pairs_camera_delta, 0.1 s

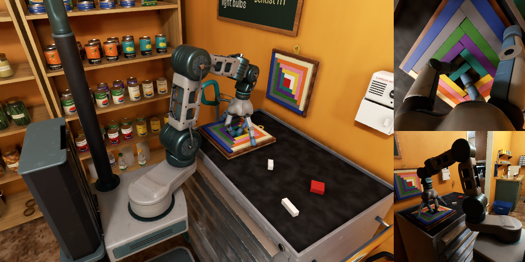R 170 3 1063, -9 87 48, 87 -16 46, 15, tips 0 -17 157, 115 0 145, 0 17 157, -115 0 145. Base. Camera 1567, -2 -84 -54

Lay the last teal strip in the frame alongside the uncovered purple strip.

position x=+0 y=-1 z=+0 grip=-3 thumb thumb_x=+0 thumb_y=+1 thumb_z=+0 index index_x=+1 index_y=+0 index_z=+0 middle middle_x=+0 middle_y=-1 middle_z=-1 ring ring_x=+0 ring_y=+0 ring_z=+0 | base forward=+0 left=+0 turn_left=+0.0
